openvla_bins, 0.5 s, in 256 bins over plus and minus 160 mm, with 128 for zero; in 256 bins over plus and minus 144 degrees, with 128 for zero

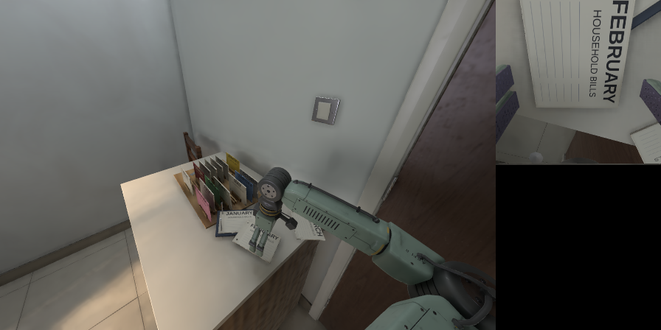R 58 247 574, -5 81 59, 49 -49 72, 114. Base. Camera 551, 0 -86 -50

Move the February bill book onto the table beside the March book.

125 149 143 128 128 128 243 128 128 128
